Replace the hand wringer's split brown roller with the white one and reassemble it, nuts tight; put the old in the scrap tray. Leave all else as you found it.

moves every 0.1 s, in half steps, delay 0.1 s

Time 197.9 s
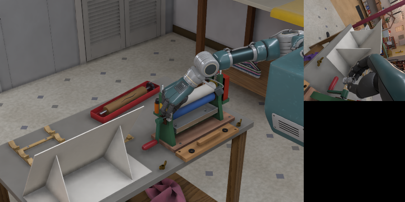C530 R516720622473591531425501434012t515533625i524560626m506559625r490541559l478541554e625667645

R477416555
R491430568502502500500
R506452571
R513476559
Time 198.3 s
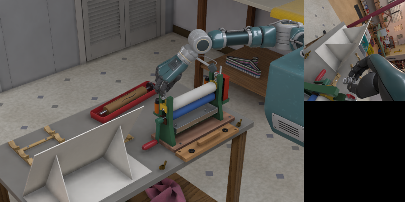C530 R512704634474591532425501434012t515533625i524560626m506559625r490541559l478541554e622659647

R514498538
R508512515
R502512501
hold
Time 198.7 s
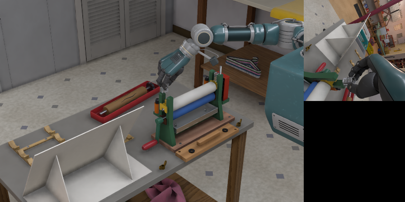C530 R515704642474591532425501434012t515533625i524560626m506559625r490541559l478541554e625658647

hold
Rt502508497m500498499r500501499
hold
R499502496498500499500
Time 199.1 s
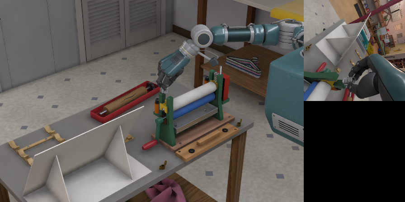C530 R515704642474591532425501434012t515533625i524560626m506560625r490541559l478541554e625658647

R499504496497500497500
R500508498493500496500
R502512500490500492500
R501522498490500492500
